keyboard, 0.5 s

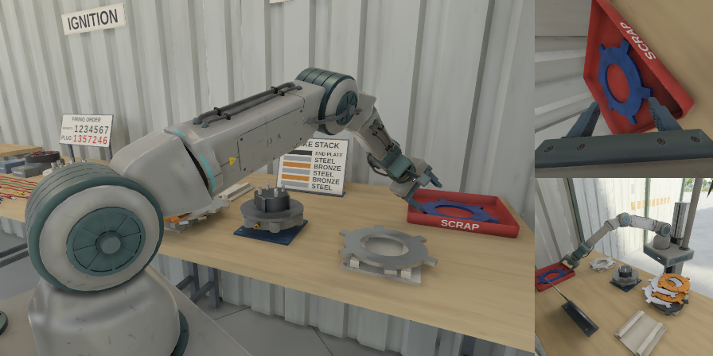R 461 296 846, 73 63 27, -60 78 -20, 75. Base. Camera 370, 0 27 96, 100 2 0

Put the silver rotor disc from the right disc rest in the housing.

> a34 r74 s12
